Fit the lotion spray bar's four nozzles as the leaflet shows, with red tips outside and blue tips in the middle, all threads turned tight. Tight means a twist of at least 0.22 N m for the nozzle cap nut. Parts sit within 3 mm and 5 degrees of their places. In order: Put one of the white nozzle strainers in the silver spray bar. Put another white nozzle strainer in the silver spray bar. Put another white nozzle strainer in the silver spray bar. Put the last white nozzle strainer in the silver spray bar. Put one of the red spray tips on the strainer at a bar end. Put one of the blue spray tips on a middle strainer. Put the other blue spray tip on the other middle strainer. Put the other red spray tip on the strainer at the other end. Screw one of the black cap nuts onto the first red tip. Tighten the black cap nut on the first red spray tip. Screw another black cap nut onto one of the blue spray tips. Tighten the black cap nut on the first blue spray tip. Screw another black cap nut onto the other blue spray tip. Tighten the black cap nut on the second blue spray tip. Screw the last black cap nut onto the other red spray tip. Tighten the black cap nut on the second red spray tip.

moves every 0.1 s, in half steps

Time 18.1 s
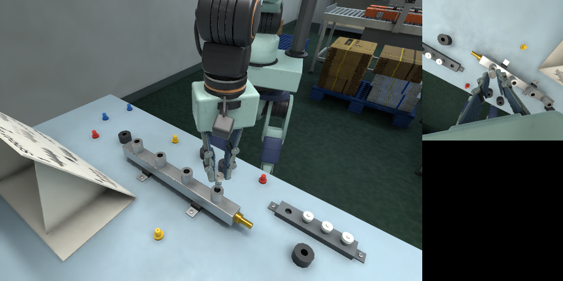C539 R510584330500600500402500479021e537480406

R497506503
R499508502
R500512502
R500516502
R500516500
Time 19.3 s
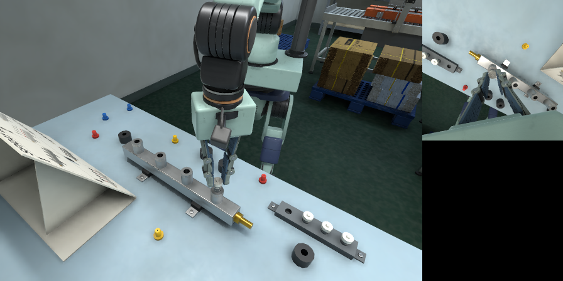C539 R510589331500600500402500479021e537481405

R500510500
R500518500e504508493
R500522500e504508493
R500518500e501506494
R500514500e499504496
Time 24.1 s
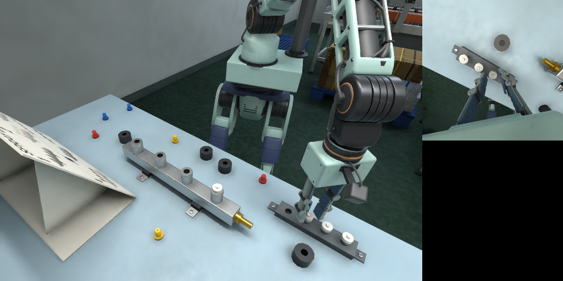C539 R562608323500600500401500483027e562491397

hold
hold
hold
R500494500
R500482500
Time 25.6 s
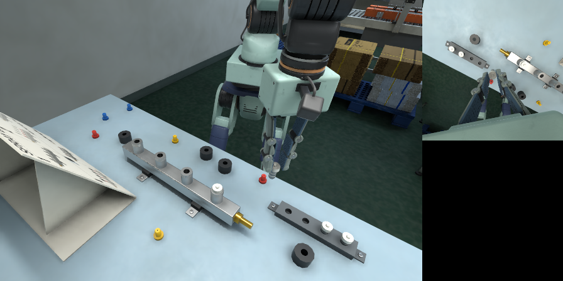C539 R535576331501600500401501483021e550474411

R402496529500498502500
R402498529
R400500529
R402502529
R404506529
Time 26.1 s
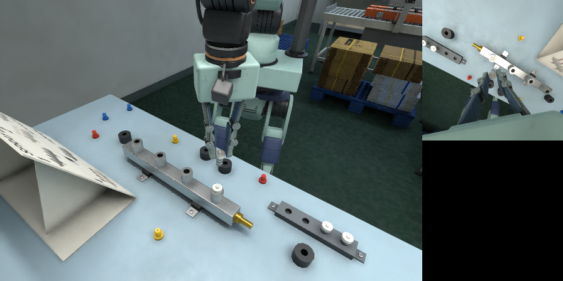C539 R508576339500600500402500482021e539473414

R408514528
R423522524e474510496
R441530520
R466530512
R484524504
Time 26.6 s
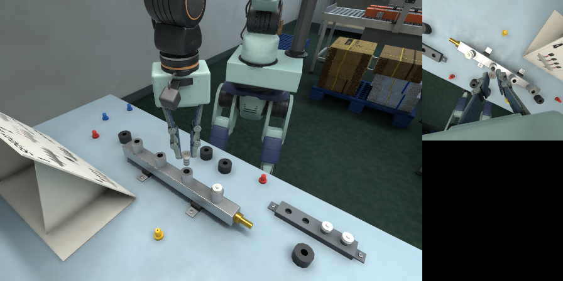C539 R492582344500600500402500482021e532475413

R496516501
hold
hold
hold
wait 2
R502504500
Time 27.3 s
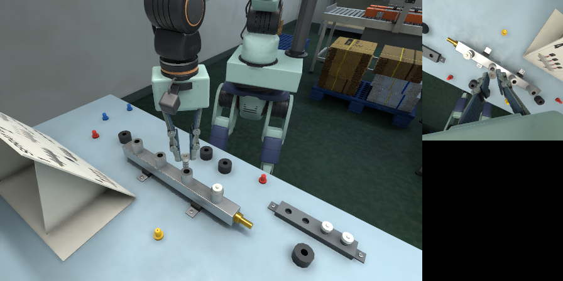C539 R492584344500600500402500482021e531476412

R501510498
R501516498
R502516500
R500516502
R500514500
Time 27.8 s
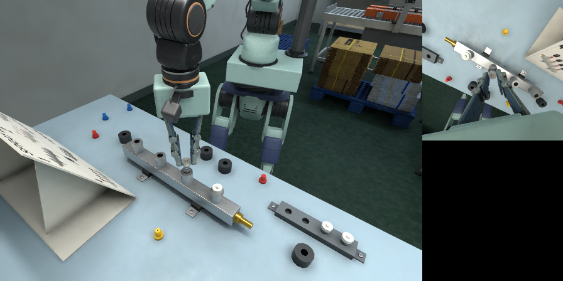C539 R492587344500600500402500482021e531477411

R500510500
hold
hold
hold
R500510500
R500518500
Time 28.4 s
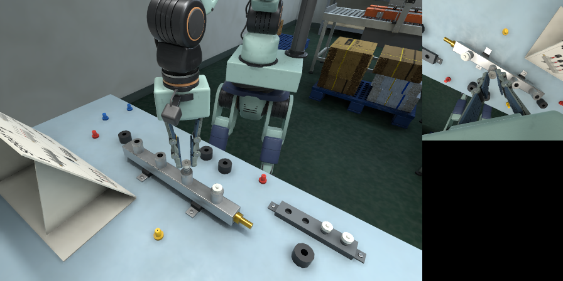C539 R492589344500600500402500482021e531478410

R500522500
R500518500
R500514500
R500508500
R500504500
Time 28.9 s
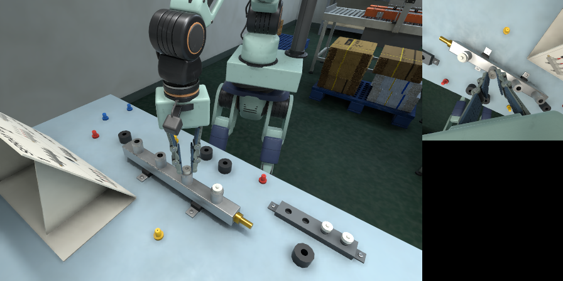C539 R492594344500600500402500482021e530479409

hold
hold
R500500500500502500513
hold
hold
hold
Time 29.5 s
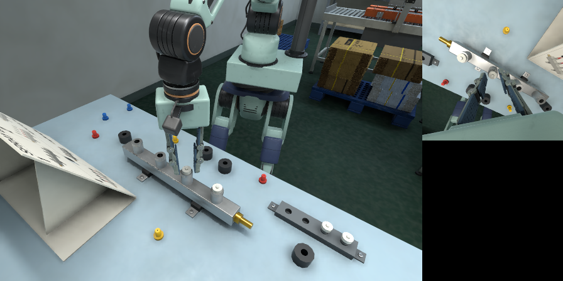C539 R492594344500600500401500483034e530480409

R500498500
R500486500
R502472500500498500506
R519458494
R540454485
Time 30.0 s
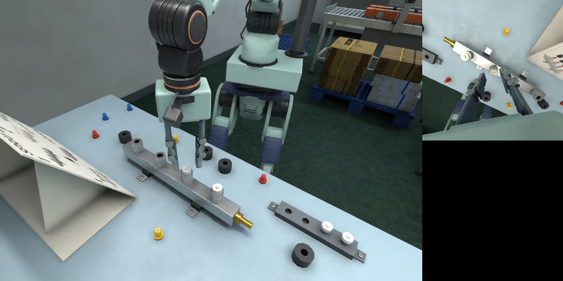C539 R494588343500600500402500482040e531477410

R570468475
R591488468
R602506464
R601516464500498500500
R601520464
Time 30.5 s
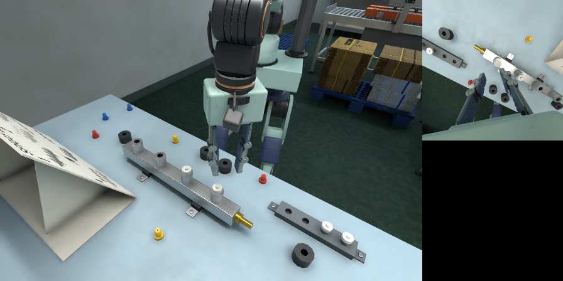C539 R517586335500600500402500482040e542476409

R601520464500498500500
R602522464
R601522466500498498500
R601522464e548526477
R601522464500498500500
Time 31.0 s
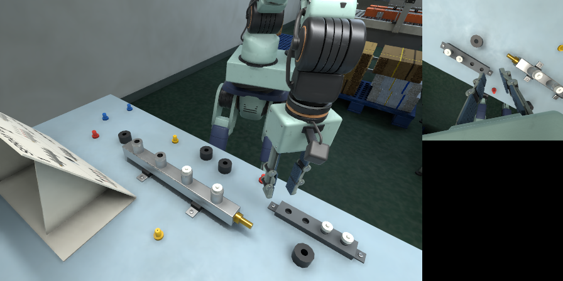C539 R545591325500600500402500480040e554482403

R599524467500496500500
R593526468
R580526471
R561524478
R536520487498498499500
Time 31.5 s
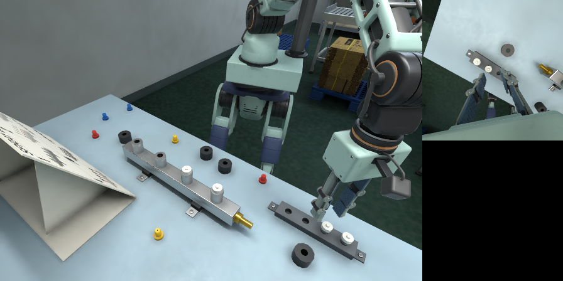C539 R567598318500600501402500478040e565492396

R515516494
hold
hold
R500500500500500500500
hold
hold
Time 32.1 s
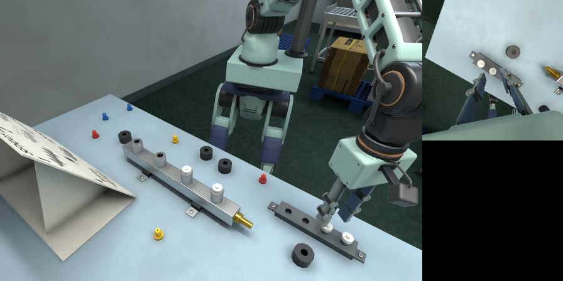C539 R570600317500600500403500478040e565493396

R500516500
R500532500
R500536500
R500530500
R500518500
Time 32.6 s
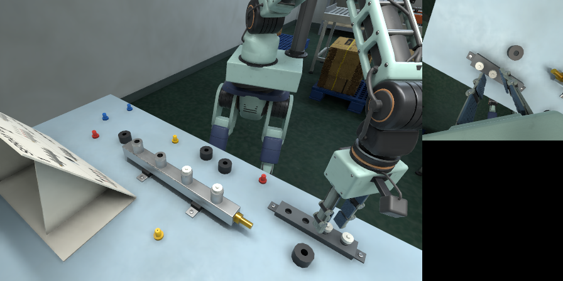C539 R570607317500600500403500478040e566497394

hold
hold
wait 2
R500500500500500500460
hold
hold
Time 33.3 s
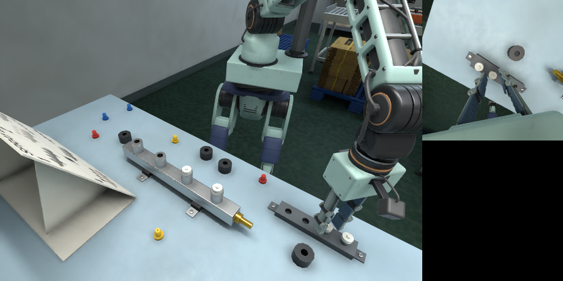C539 R570608317500600500403500478027e566497394

hold
hold
hold
R500492500
R500480500
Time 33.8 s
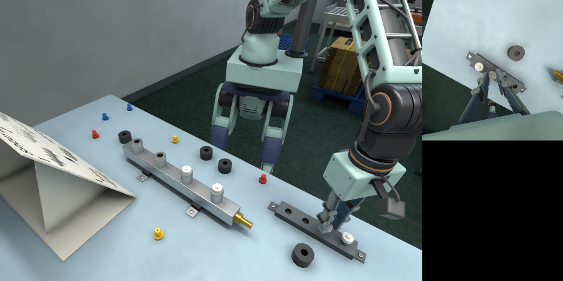C539 R570608317500600500403500478021e566497394

R500460500
R500440500
R487434505
R462442515
R436456527
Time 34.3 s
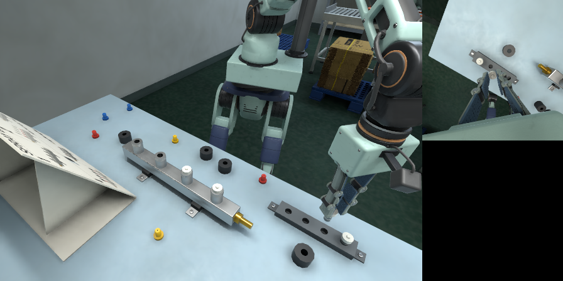C539 R567593318500600500403500478021e563489399

R417466534
R409476540
R407484540
R405488541
R403490541
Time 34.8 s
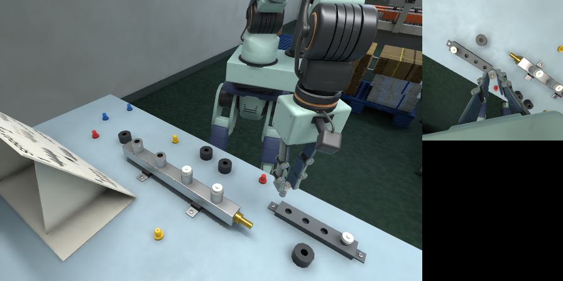C539 R545587327500600500403500478021e552478406

R403490541e468480522
R405490541
R407490540
R403490541
R404490539
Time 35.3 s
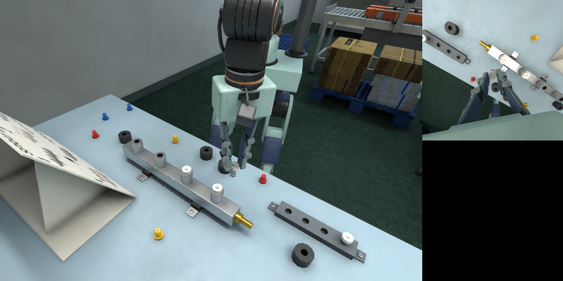C539 R516584340500600500403500478021e542473412

R403492541
R403492541
R405490541
R406492538
R406494538
